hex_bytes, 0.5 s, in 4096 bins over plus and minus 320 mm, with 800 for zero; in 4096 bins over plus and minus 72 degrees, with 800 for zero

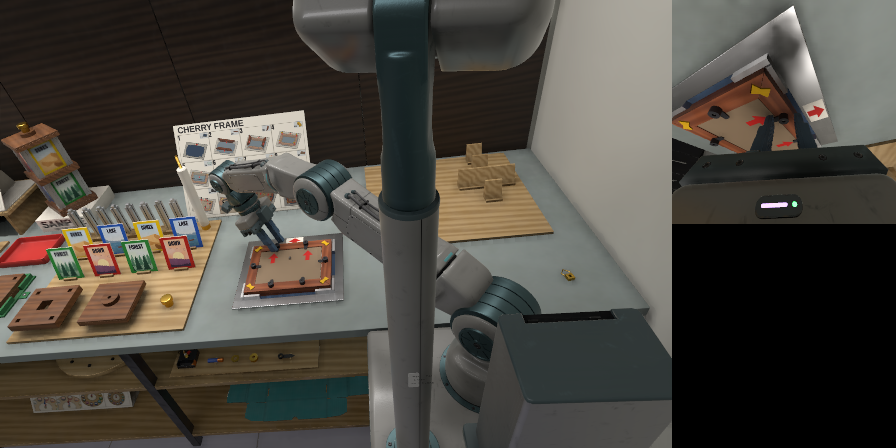R -259 724 833, 38 91 -16, 38 0 92, 28. Base. Camera 768, -8 63 77, 99 13 0

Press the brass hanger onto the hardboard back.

6A08357F781D816869A6A800800800
